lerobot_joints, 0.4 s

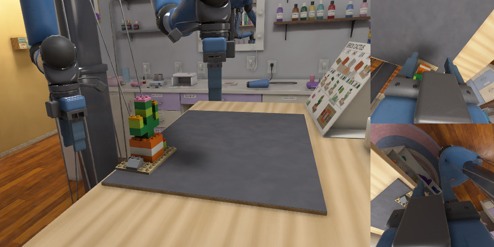R joints 18 -20 120 -1 -99 74, 291 -299 74, 0 0 -100, -100 4 0, 43. L joints -29 36 69 1 -105 67, 560 -69 190, 0 0 -100, 61 -80 0, 70. Torso joints 832. Base. Camera 957 -609 321, -65 70 -29, 74 67 -5
{"right_j1.pos": 18.4, "right_j2.pos": -20.3, "right_j3.pos": 119.5, "right_j4.pos": -0.5, "right_j5.pos": -99.2, "right_j6.pos": 73.9, "right_grip.pos": 46, "left_j1.pos": -29.2, "left_j2.pos": 35.8, "left_j3.pos": 69.0, "left_j4.pos": 0.7, "left_j5.pos": -105.1, "left_j6.pos": 66.6, "left_grip.pos": 74, "t1.pos": 832.3, "forward.pos": 0.0, "left.pos": 0.0, "turn_left.pos": 0.0}

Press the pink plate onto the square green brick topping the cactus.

{"right_j1.pos": 18.3, "right_j2.pos": -20.3, "right_j3.pos": 119.5, "right_j4.pos": -0.6, "right_j5.pos": -99.2, "right_j6.pos": 73.9, "right_grip.pos": 46, "left_j1.pos": -29.0, "left_j2.pos": 36.0, "left_j3.pos": 68.7, "left_j4.pos": 0.4, "left_j5.pos": -104.7, "left_j6.pos": 66.5, "left_grip.pos": 74, "t1.pos": 832.3, "forward.pos": 0.0, "left.pos": -0.1, "turn_left.pos": 0.0}
